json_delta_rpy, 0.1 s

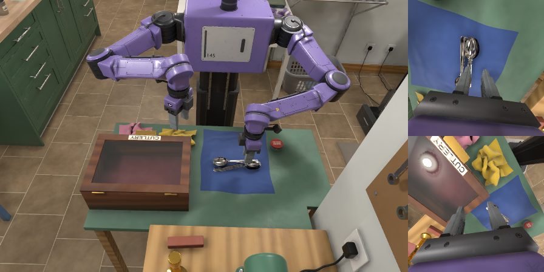R 444 -171 242, -1 0 -100, -85 52 1, 51. L 479 81 98, 0 -1 -100, 100 4 0, 27. Base. Camera 1150 -117 931, -68 3 -73, 0 100 4

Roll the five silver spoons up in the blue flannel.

{"right": {"position": {"x": 8.4, "y": 15.2, "z": -5.8}, "rotation": {"roll": -0.1, "pitch": -0.3, "yaw": 2.7}, "grip": 0.51}, "left": {"position": {"x": 5.1, "y": 3.5, "z": -1.6}, "grip": 0.32}}
